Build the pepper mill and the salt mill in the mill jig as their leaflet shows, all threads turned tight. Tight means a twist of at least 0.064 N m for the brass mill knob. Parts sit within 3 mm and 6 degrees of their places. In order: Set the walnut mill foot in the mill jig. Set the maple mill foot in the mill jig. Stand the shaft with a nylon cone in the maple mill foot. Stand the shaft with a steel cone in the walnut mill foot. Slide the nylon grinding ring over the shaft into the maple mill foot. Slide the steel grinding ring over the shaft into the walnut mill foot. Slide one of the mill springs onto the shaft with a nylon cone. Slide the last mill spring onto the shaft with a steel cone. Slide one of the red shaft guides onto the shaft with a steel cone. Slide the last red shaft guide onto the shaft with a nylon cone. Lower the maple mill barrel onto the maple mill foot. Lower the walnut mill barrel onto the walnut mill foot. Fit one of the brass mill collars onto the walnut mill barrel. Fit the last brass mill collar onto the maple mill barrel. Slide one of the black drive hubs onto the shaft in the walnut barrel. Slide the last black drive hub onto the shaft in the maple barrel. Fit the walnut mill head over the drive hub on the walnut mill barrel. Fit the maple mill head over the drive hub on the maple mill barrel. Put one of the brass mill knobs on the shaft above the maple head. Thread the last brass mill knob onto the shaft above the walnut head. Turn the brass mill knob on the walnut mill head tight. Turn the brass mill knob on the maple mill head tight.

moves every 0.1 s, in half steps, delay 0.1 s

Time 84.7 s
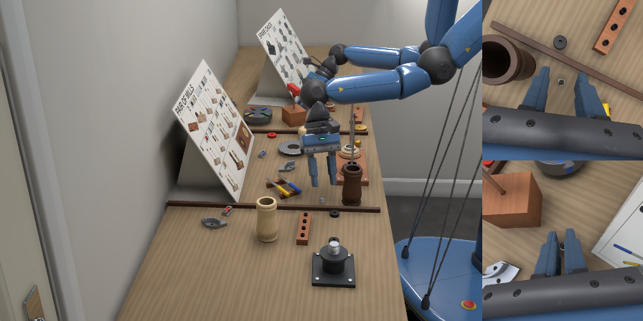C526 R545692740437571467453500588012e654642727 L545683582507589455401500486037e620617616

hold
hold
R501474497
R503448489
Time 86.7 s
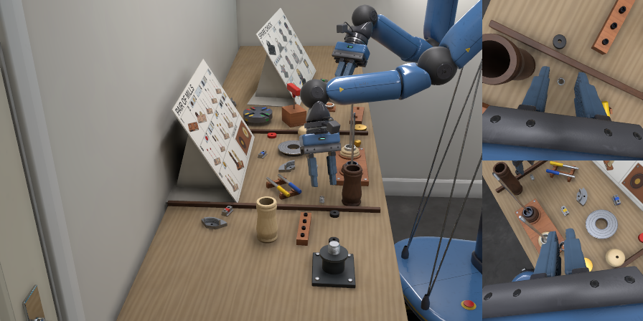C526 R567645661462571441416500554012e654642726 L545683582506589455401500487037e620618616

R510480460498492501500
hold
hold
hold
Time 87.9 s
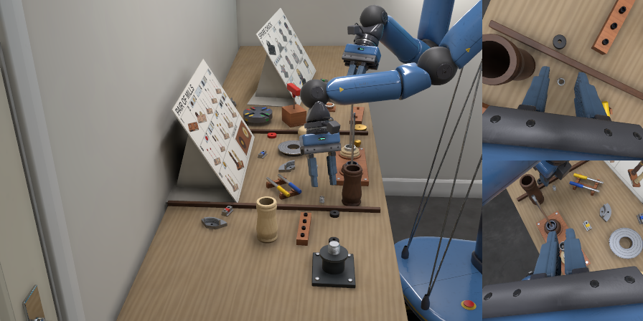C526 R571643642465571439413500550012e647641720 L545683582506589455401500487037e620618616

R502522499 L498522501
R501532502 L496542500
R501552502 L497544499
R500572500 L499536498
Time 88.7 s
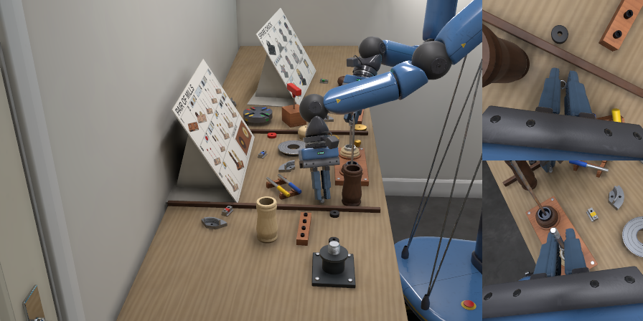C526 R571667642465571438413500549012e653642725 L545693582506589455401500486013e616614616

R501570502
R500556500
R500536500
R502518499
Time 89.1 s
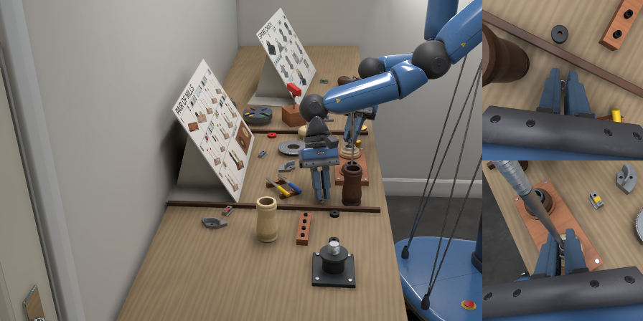C526 R571681642465571438413500550012e655642726 L545693582506589455401500486012e616613616

R502508499
hold
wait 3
L500502500
hold
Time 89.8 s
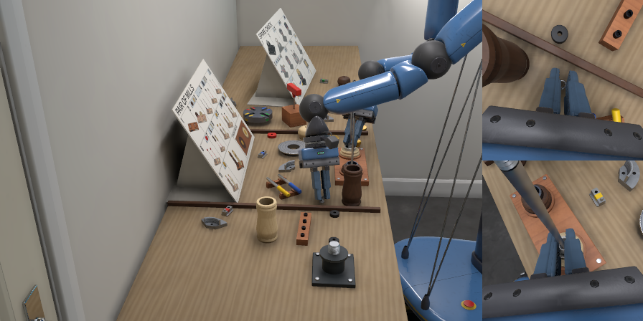C526 R571683642465571439413500550012e655642726 L545693582506589455401500486012e616613616

hold
R500500500500500500515 L501474502500502500500
L503446505500508500500
L507434515500522500500
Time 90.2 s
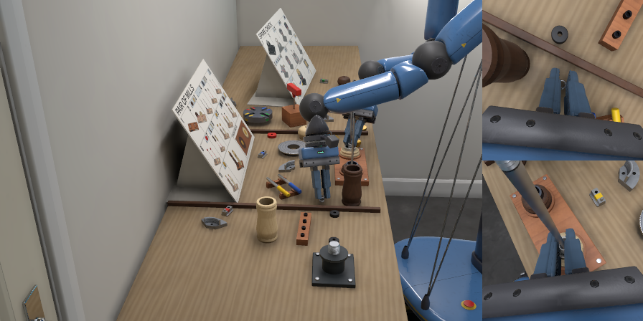C526 R571683642465571439413500550012e655642726 L545691582506589455401500487012e617615616

R501498502 L513432525500536500500
L520430532499544498500
L529426534499552498500
L536422534500556500500
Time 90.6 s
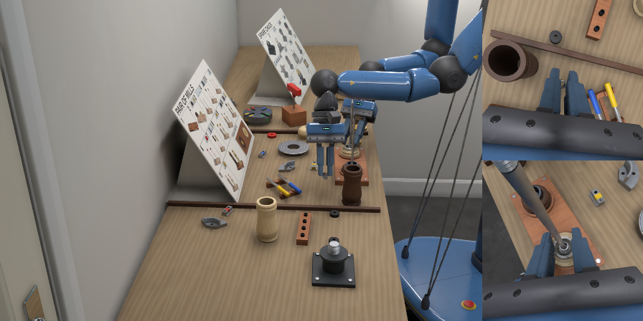C526 R571683642465571438413500550027e655642727 L547676587495589455401500511012e630626619

L548420538500560500500
R502498499 L560418543499564498500
R507486507 L566420546499566498500
R512470519 L570422551499568498500
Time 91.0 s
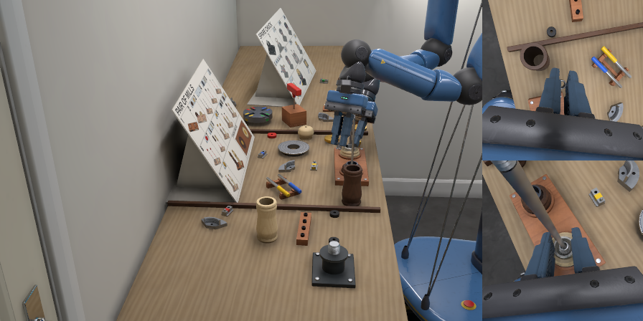C526 R571683642465571438413500550027e655642727 L557659596475589462415500553012e646635621

R513458532502498499500 L564432561500566500500
R511456543 L554446570500564500500
R489474557505492497500 L535468570499554498500
R461498565510486494527 L513488563499540498500
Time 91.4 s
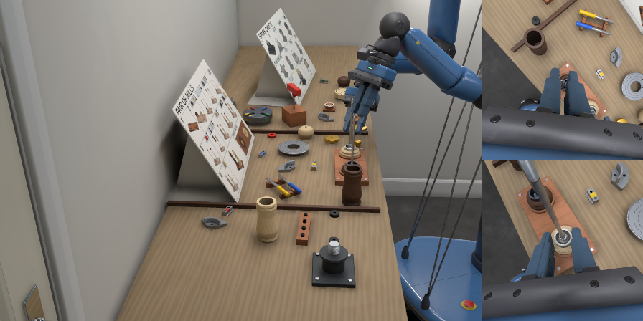C526 R574675648466571439413500549027e659642729 L571644609460589478451500587012e659639622

R429512564513484494500 L501500539502524499500
R404516558515484493500 L498502515
R396518553515482493500
R395518552516482495500
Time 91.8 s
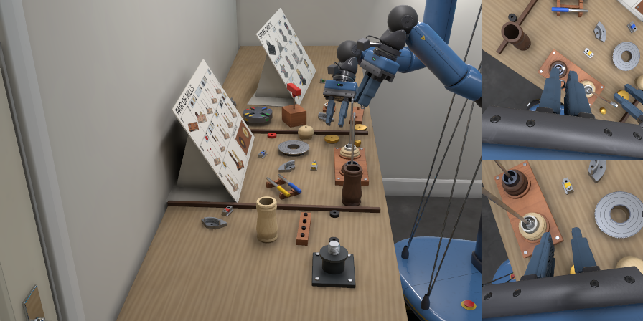C526 R560676662476577442408500538034e648642724 L573642618457589486469500595012e661639623

R395518552516484495500
R396516553517484497500
R399518557517484497500
R401520560515484498500
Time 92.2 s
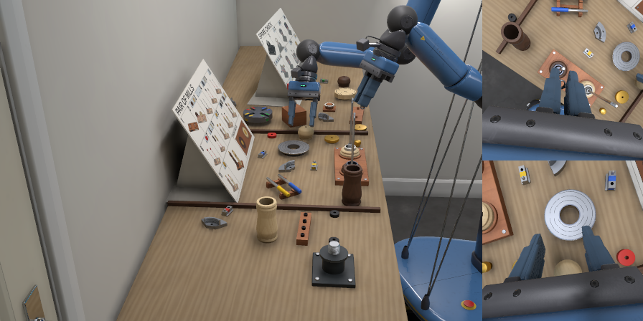C526 R536680673487584448403500525054e622635720 L572642618457589486469500595012e661639623

R420520560511484498500
R446516557509486499500
R474510538
R492502514
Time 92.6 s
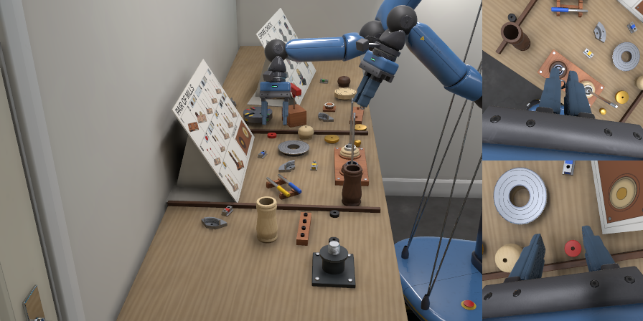C526 R519684686494589454401501513054e601624721 L572643618457589486469500595012e661639623

hold
R502498499
L499500498
R500500500500498500500 L482502495
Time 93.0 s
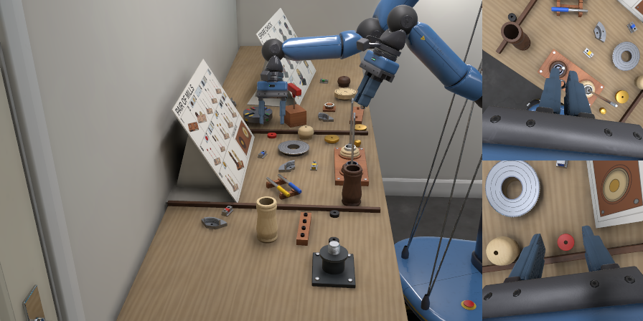C526 R518684688494589455401500513054e600623722 L573642618457589486469500595012e661639623

L466504491
R500500500500500500500 L471508492
R500502500500500500488 L486512497
R500518500 L497520499
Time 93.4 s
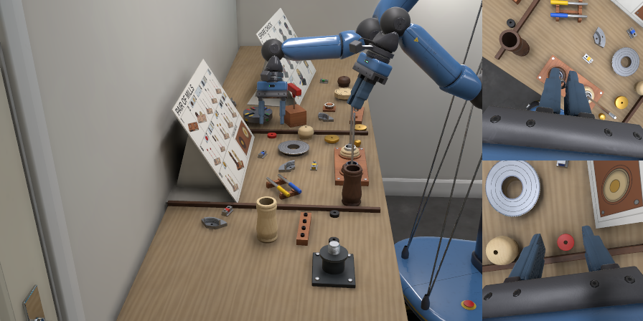C526 R518685688494589455401500512054e600623722 L567644616457589486469500595012e657638623

R501538502 L500528500
R501546502 L503548501
R500540500 L501570502
R500524500 L500582500
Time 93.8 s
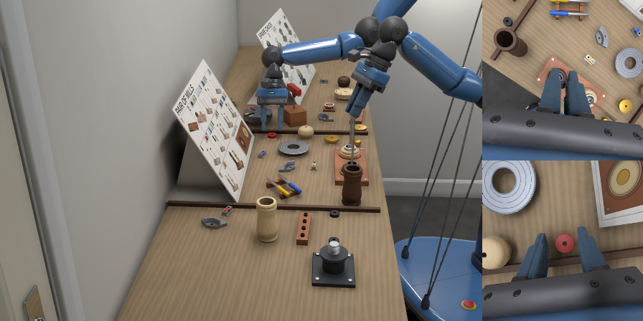C526 R518692688495589455401500512042e598622722 L567651616457589486469500595012e661639622

R500508500500500500477 L500584500
L502584499
L503582501
L501570502
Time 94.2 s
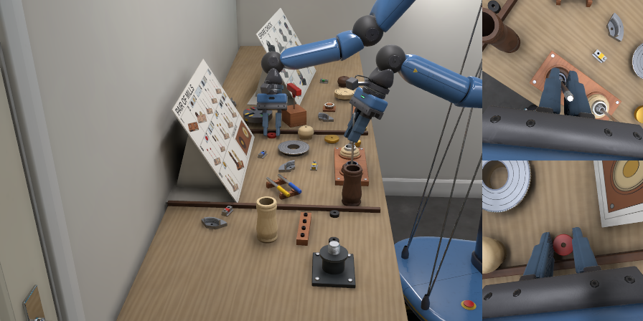C526 R517695688495589455401500512029e597621721 L567669616457589486469500595012e668641622

L500556500
L500538500
L500522500
L500510500
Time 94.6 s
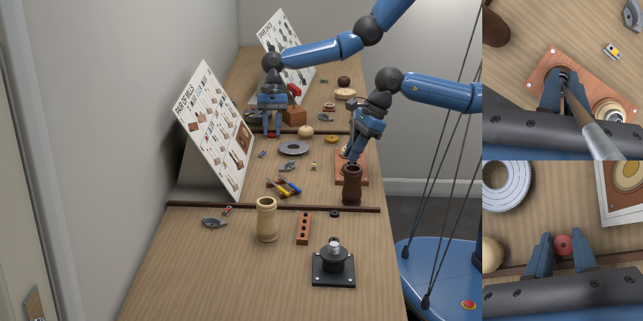C526 R518695688495589455401500512029e597621721 L567682616457589486469500595012e671641622

hold
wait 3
L500498500500500500515
hold
hold
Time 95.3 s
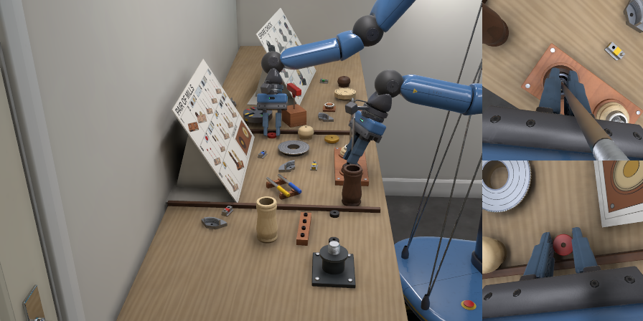C526 R518695688495589455401500512029e597621721 L567684616457589486469500595012e672641622

hold
hold
hold
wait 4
R502490499
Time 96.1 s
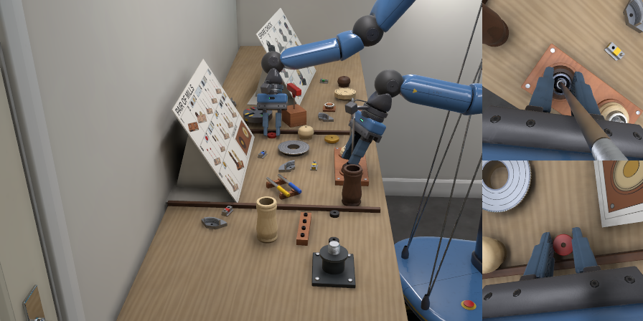C526 R518695688495589455401500512029e597621721 L567684616457589486469500595027e671641622

R502468496
R509450485500498500500 L508496502
R525442461500494500500 L523486507
R543444437500490500500 L536476508
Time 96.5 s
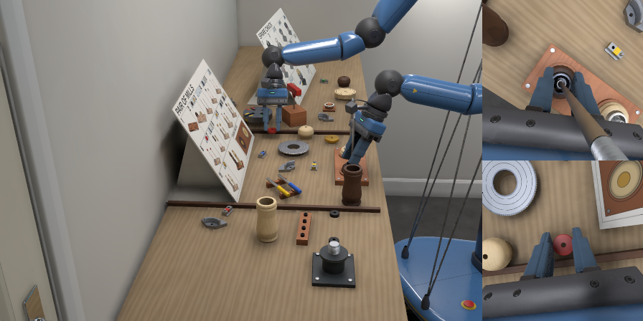C526 R518689687495589455401500512029e600623721 L567683616457589486469500595027e672641622

R553446422500486500500 L546470502
R558448416500484500500 L544468484498498501500
R560448415499484498500 L529462449498494504500
R561448417499484498500 L504456420499490506500
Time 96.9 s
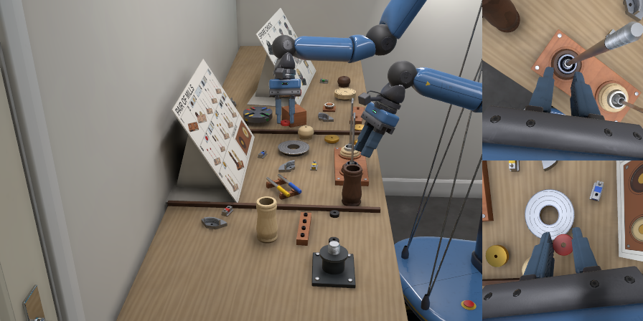C526 R529676671498589455400499502029e608628715 L576677616456589485468500595027e680642622

R560446415499484498500 L474456410497488507500
R560448415499484498500 L445458412495488508500
R558450416500484500500 L421462420495488508500
R558450416500484500500 L409464427496488509500
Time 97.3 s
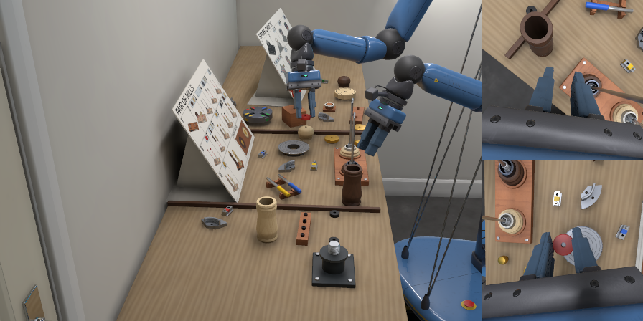C526 R543665653504589455400500490029e612629709 L572668598453586480461500592027e674642621

R558448416499486498500 L407464431495488510500
R561448417499484498500 L407464431494490509500
R561446417500484500500 L409464430494492509500
R557450422500486500500 L409464427495492510500
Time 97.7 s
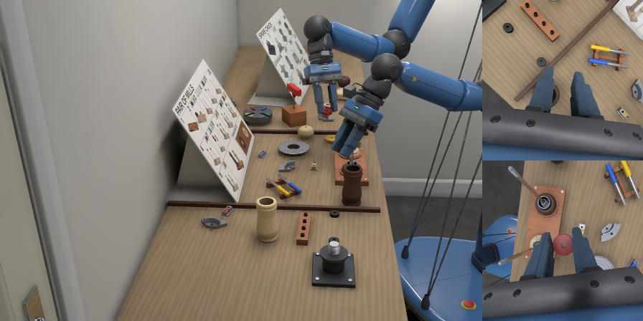C526 R556654634510589456402500479029e614628700 L551660582450582473453500588027e655637615

R548458434499488498500 L409464427495492510500
R534470453499490498500 L409464430494492509500
R517486478 L407466431494492509500
L408466433495494510500
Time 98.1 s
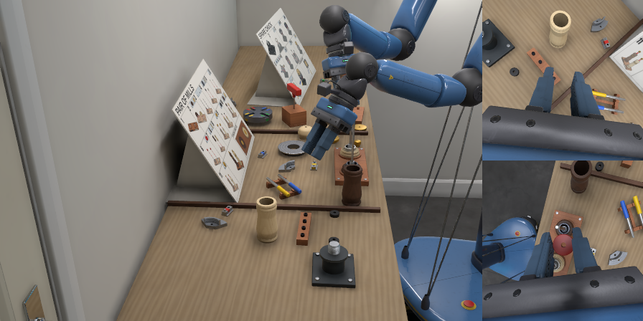C526 R567644620514589457405500469029e614624692 L532653565446578467448500585027e637629608

L406464434495494510500
L413466437494494509500
L425472445495494508500
L446480463496496505500
